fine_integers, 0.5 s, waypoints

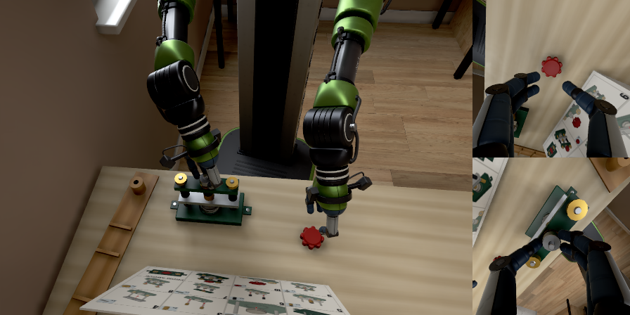R 496 -19 901, 0 -1 -100, -58 -81 1, 25, tips 0 -22 146, 12 19 147, -12 21 147. L 498 249 859, 0 0 -100, 88 48 0, 35, tips 0 26 145, 12 -26 147, -12 -26 147. Base. Camera 869 190 1542, -56 -20 -80, -31 95 -2
49576,-1870,90119,29803,-9618,1,2515,0,-2241,14553,1152,1904,14693,-1152,2064,14671,49823,24921,85944,16087,26979,-15,3488,0,2627,14510,1151,-2550,14668,-1152,-2591,14671,0,0,0

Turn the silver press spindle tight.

49484,-1821,90328,30026,9230,32,3432,0,-2691,14550,1151,2476,14694,-1151,2437,14674,49831,24936,85930,16088,26981,-11,3529,0,2636,14507,1152,-2533,14669,-1152,-2636,14646,14,3,-1
